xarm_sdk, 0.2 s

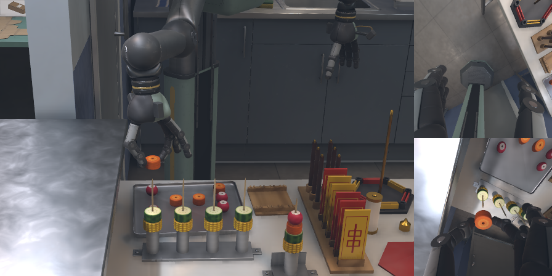R 392 -844 252, 13 -5 -99, 37 93 0, 28, tips 0 -23 145, 23 77 145, 0 23 146, -23 78 145. L 481 -62 280, 0 0 -100, 0 -100 0, 126, tips 0 76 145, 23 -74 147, 0 -74 147, -23 -74 147. Base. Camera 1195 -1807 855, -52 75 -41, 82 57 2
right.set_servo_cartesian([391.6, -844.5, 251.9, -179.9, 8.1, 158.3])
right.set_gripper_position(187)
right.move_thumb(0.0, -22.9, 145.0)
right.move_index(23.0, 77.4, 144.8)
right.move_middle(0.0, 22.6, 146.2)
right.move_ring(-23.0, 78.3, 145.0)
left.set_servo_cartesian([481.2, -61.5, 279.9, -180.0, 0.1, 0.0])
left.set_gripper_position(850)
left.move_thumb(0.0, 75.7, 144.9)
left.move_index(23.0, -74.1, 146.5)
left.move_middle(0.0, -74.1, 146.5)
left.move_ring(-23.0, -74.1, 146.5)
base.move(0.0, 0.0, 0.0)

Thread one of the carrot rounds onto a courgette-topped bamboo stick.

right.set_servo_cartesian([390.6, -844.6, 240.3, -179.9, 8.2, 158.3])
right.set_gripper_position(90)
right.move_thumb(0.0, -14.5, 142.7)
right.move_index(23.0, 77.5, 144.8)
right.move_middle(0.0, 10.1, 142.7)
right.move_ring(-23.0, 77.9, 145.1)
left.set_servo_cartesian([481.1, -61.6, 279.9, -180.0, 0.1, 0.0])
base.move(0.0, -0.1, 0.0)
